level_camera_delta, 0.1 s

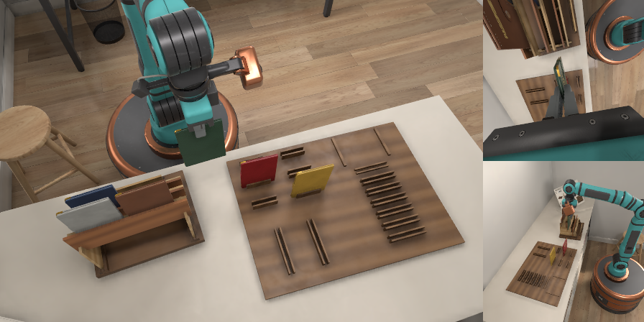R -94 600 426, 1 100 0, -31 0 95, 6. Base. Camera 930, -1 86 50, 100 1 0

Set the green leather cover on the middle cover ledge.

R434495463500498501494 B500500500
